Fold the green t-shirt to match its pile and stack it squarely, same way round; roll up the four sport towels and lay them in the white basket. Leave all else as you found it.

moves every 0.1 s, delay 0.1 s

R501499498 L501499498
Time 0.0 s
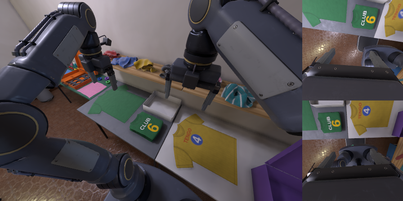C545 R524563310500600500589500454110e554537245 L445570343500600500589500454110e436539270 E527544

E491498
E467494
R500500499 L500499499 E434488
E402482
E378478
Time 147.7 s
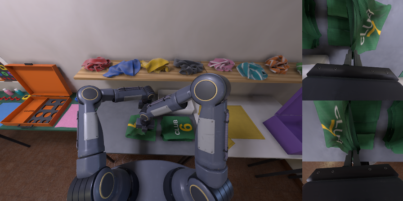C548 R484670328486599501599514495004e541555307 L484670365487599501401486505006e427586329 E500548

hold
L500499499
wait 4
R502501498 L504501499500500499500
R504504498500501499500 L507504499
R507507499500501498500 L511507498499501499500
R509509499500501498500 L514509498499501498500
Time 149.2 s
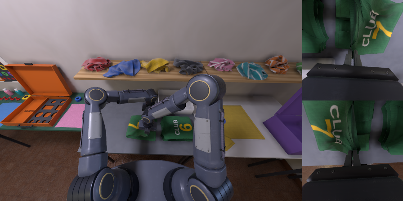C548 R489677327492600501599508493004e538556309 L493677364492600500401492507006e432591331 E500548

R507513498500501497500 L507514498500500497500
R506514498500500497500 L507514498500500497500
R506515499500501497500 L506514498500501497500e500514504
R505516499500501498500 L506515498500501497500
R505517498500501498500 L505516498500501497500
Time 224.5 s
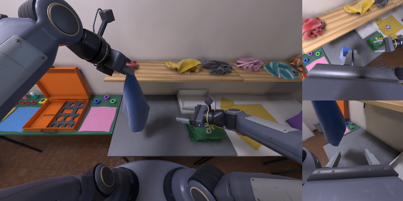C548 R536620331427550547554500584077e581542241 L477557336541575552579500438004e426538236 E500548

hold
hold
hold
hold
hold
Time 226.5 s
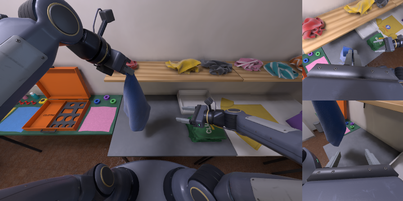C548 R536620331427550547554500584077e581542241 L477557336541575552579500438004e426538236 E500548

hold
hold
hold
hold
hold
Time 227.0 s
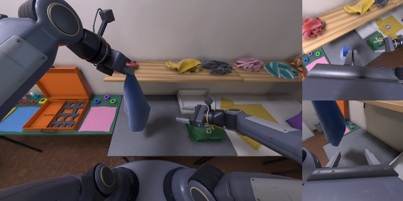C548 R536620331427550547554500584077e581542241 L477557336541575552579500438004e426538236 E500548

hold
hold
hold
hold
hold
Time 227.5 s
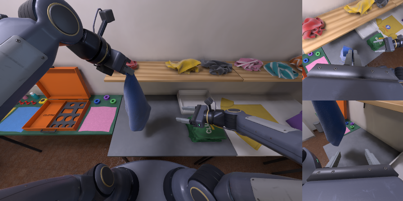C548 R536620331427550547554500584077e581542241 L477557336541575552579500438004e426538236 E500548

hold
hold
hold
hold
hold
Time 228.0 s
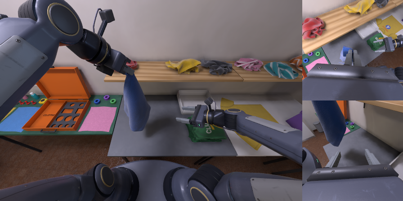C548 R536620331427550547554500584077e581542241 L477557336541575552579500438004e426538236 E500548

hold
hold
hold
hold
hold
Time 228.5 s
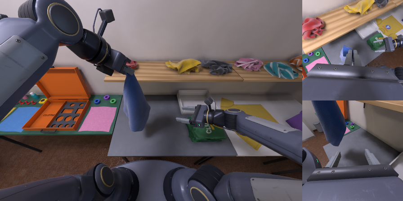C548 R536620331427550547554500584077e581542241 L477557336541575552579500438004e426538236 E500548

hold
hold
hold
hold
hold
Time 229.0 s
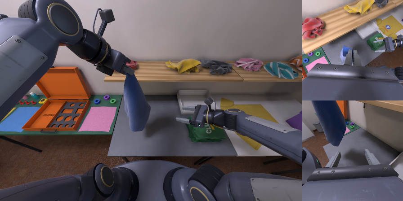C548 R536620331427550547554500584077e581542241 L477557336541575552579500438004e426538236 E500548

hold
hold
R507500497499500499500 L505500502500502501500
R514500494498501497497 L511501505500505501500
R522500491498502496500 L518503508500508500500
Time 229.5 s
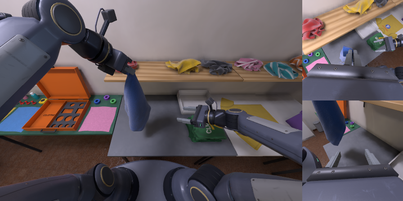C548 R538620330428551547555500584077e581542241 L479557337542575551578500437004e425538238 E500548

R527501490497502495495 L523504510500511500500
R529501490496502494500 L525504511500512500500
R528501490496502494496 L525505511500512500500
R527501490496502494500 L525505511500512500500
R526501491495502494500 L525506511500512501500
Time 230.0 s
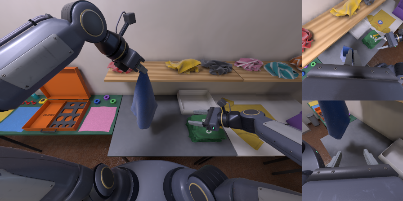C548 R555620324436562546558500581070e581545230 L493561344552576540561500421004e412542267 E500548

R524501493496502494500 L524507510500511501500
R522501493496502494495 L524507510500511500500
R521501494496502495500 L525507510500511500500e507513540
R519501496497501496500 L524508510500510501500e511513538
R518501497497501496500 L526509510500510501500
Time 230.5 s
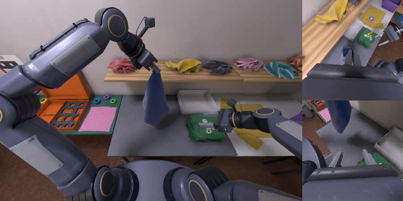C548 R567621321444571543561500579065e580544228 L507565350557577529544500410004e415548289 E500548

R517501496497500496497 L527509511500509500500
R517502496498500497500 L529510512500509500500
R516503497498500497500 L528511512500509501500
R515503497498500497500 L529512512500509501500
R514502497498500497496 L527512512500509500500
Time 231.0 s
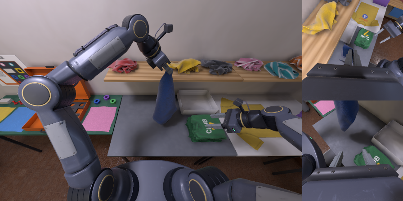C548 R576622320449576540561500579062e578543231 L522571357560578518528500404004e427555305 E500548

R513502497498500497500 L524512510500509500500
R512502497498500497500 L521514509500509500500
R511502498497500497500 L518515507500509501500
R509502498497500497497 L513516504500508501500
R507501498498500497500 L507516501501507500500
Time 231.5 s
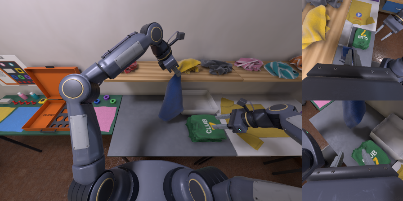C548 R583624319453581536561501579055e577542235 L534579361561579507512500401004e438561315 E500548

R506500498 L501518499501506500500
R504499499500500499500 L497520496500504500500e491509507
R504499500 L495523495e486509506
R503499500 L492526493500502500500
R502499499 L490526492
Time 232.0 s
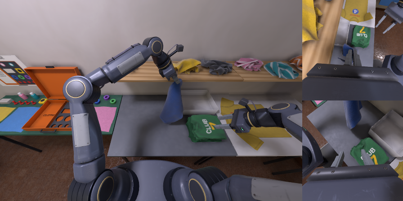C548 R586624319455582535561500579055e577541237 L533590361561579504506501400004e435565318 E500548

L489522492
R500499499 L491516493500501500500
L495508495
L498502498
hold
